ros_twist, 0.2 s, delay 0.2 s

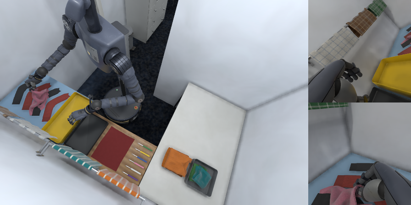R 602 -385 900, 56 34 -75, 54 -84 2, 0, tips 13 41 125, 22 51 126, 3 50 126, -12 47 122, -27 49 109. L 489 141 1013, 49 -7 -87, -78 41 -47, 46, tips 15 -16 124, 21 -78 125, 4 -77 125, -13 -78 121, -28 -80 109. Base. Camera 374 665 2085, -35 -17 -92, -67 73 12

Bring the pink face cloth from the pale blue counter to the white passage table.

right_twist: {linear: {x: 0.013, y: 0.026, z: 0.090}, angular: {x: -0.13, y: 0.01, z: 0.08}}
right_gripper: {position: 0.000}
right_thumb: {thumb_x: 0.000, thumb_y: 0.000, thumb_z: 0.000}
right_index: {index_x: 0.000, index_y: 0.000, index_z: 0.000}
right_middle: {middle_x: 0.000, middle_y: 0.000, middle_z: 0.000}
right_ring: {ring_x: 0.000, ring_y: 0.000, ring_z: 0.000}
right_little: {little_x: 0.000, little_y: 0.000, little_z: 0.000}
left_twist: {linear: {x: 0.000, y: 0.000, z: 0.000}, angular: {x: 0.00, y: 0.00, z: 0.00}}
left_gripper: {position: 0.046}
left_thumb: {thumb_x: 0.000, thumb_y: 0.000, thumb_z: 0.000}
left_index: {index_x: 0.000, index_y: 0.000, index_z: 0.000}
left_middle: {middle_x: 0.000, middle_y: 0.000, middle_z: 0.000}
left_ring: {ring_x: 0.000, ring_y: 0.000, ring_z: 0.000}
left_little: {little_x: 0.000, little_y: 0.000, little_z: 0.000}
cmd_vel: {linear: {x: 0.000, y: 0.000}, angular: {z: 0.00}}
